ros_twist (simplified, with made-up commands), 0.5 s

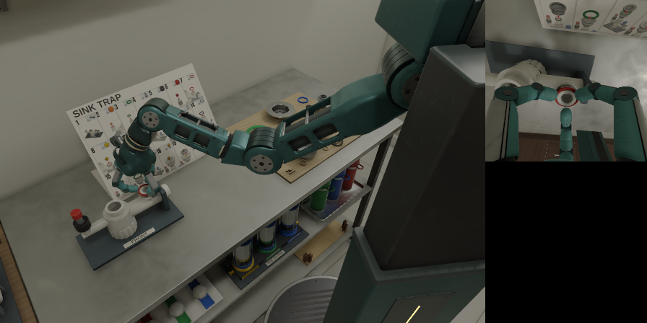R 221 566 113, 1 1 -100, 18 -98 0, 32, tips 0 -24 136, 21 12 136, -21 12 136. Base. Camera -426 358 783, 73 -7 -68, -11 -99 -2

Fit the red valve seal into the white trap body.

twist: {linear: {x: -0.003, y: -0.004, z: -0.017}, angular: {x: -0.01, y: 0.02, z: 0.00}}
gripper: {position: 0.032}
thumb: {thumb_x: 0.000, thumb_y: 0.000, thumb_z: 0.000}
index: {index_x: 0.000, index_y: 0.000, index_z: 0.000}
middle: {middle_x: 0.000, middle_y: 0.000, middle_z: 0.000}
cmd_vel: {linear: {x: 0.000, y: 0.000}, angular: {z: 0.000}}
